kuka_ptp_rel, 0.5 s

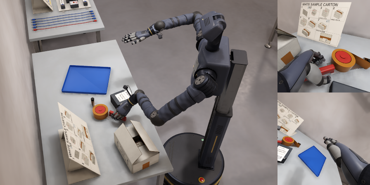R joints 41 78 -44 122 58 -36 27, 539 -274 340, 37 17 -91, 83 38 41, 30, tips 56 103 75, 27 144 97, 4 153 102, -18 145 97, -40 124 84. L joints 46 19 -83 78 -1 -84 157, 611 115 55, 58 -19 -79, -32 -95 0, 55, tips 15 -12 124, 21 -82 125, 4 -82 125, -12 -82 121, -28 -84 109. Torso joints 792. Base. Camera 251 1448 1648, 10 -69 -71, -99 -17 2

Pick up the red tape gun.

R: PTP_REL {A1 -0.05, A2 -0.24, A3 -0.12, A4 -0.30, A5 -0.04, A6 0.07, A7 -0.19}
R: GRIP(30.0)
L: PTP_REL {A1 -1.28, A2 -4.16, A3 0.31, A4 -10.03, A5 -1.76, A6 6.03, A7 0.78}
L: GRIP(55.2)
SET_torso({t1 1.0})
